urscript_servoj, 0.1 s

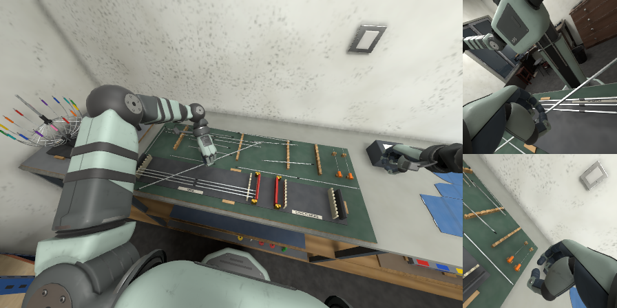R joints 171 55 4 109 38 -9 -50, 489 -399 219, 1 1 -100, 100 0 1, 3, tips 15 28 90, 15 51 92, 5 37 62, -9 34 56. L joints 117 18 10 75 -36 -82 -102, 448 186 114, -22 2 -98, 69 71 -14, 0, tips 15 -32 90, 16 -44 92, 5 -37 60, -8 -34 53. Torso joints 660. Base. Head 12 52. Camera 128 15 626, 60 13 -79, 21 -98 0
servoj([2.9820, 0.9653, 0.0776, 1.9093, 0.6678, -0.1525, -0.8694]) # right
rq_move(245) # right
set_thumb([0.015, 0.028, 0.090]) # right
set_index([0.015, 0.051, 0.092]) # right
set_middle([0.005, 0.037, 0.062]) # right
set_ring([-0.009, 0.034, 0.056]) # right
servoj([2.0507, 0.3070, 0.1757, 1.3076, -0.6298, -1.4363, -1.7817]) # left
rq_move(255) # left
set_thumb([0.015, -0.032, 0.090]) # left
set_index([0.016, -0.044, 0.092]) # left
set_middle([0.005, -0.037, 0.060]) # left
set_ring([-0.008, -0.034, 0.053]) # left
set_torso([0.660])
set_base([0.000, 0.000, 0.0000])
set_head([0.2101, 0.9052])

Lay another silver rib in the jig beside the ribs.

rq_move(246) # right
set_middle([0.005, 0.037, 0.063]) # right
servoj([2.0420, 0.2368, 0.0893, 1.2689, -0.7216, -1.5552, -1.9039]) # left
set_thumb([0.015, -0.034, 0.089]) # left
set_index([0.016, -0.042, 0.091]) # left
set_middle([0.006, -0.036, 0.060]) # left
